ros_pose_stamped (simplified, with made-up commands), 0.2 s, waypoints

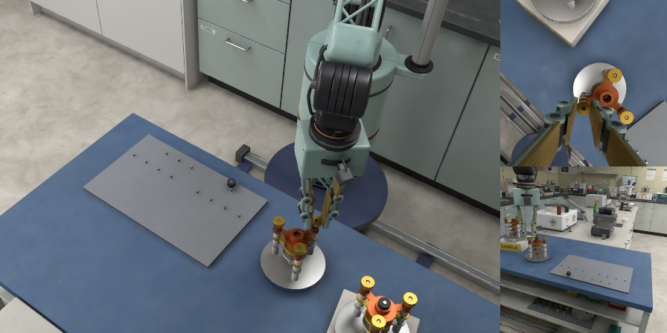R 800 85 1010, 0 0 -100, 44 -90 0, 24. Base. Camera 1555 172 1939, -66 -21 -73, -34 94 4
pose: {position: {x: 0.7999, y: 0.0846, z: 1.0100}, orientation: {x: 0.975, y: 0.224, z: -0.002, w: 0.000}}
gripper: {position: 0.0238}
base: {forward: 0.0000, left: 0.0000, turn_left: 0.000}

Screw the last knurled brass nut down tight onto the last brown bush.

pose: {position: {x: 0.8009, y: 0.0841, z: 1.0090}, orientation: {x: 0.999, y: 0.051, z: -0.002, w: 0.000}}
gripper: {position: 0.0001}
base: {forward: 0.0000, left: 0.0001, turn_left: 0.000}
